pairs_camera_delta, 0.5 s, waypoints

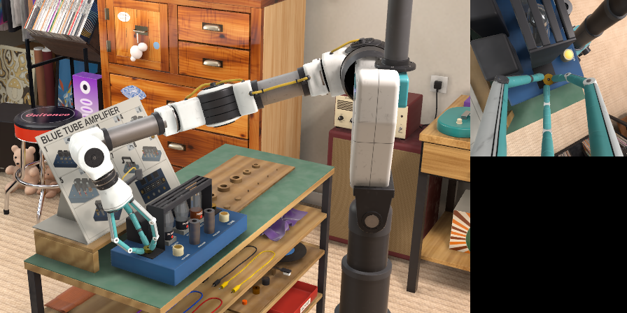R -222 227 1911, 41 80 44, 21 38 -90, 19, tips 0 -18 197, 11 9 197, -15 3 197. Base. Camera 992, 1 -93 -37

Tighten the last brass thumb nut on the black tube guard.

position x=+0 y=+2 z=+1 rotation rx=-12.4 ry=-42.0 rz=-22.6 grip=+4 thumb thumb_x=+0 thumb_y=+0 thumb_z=+0 index index_x=+2 index_y=+1 index_z=+0 middle middle_x=-1 middle_y=+1 middle_z=+0 | base forward=+0 left=+0 turn_left=+0.0
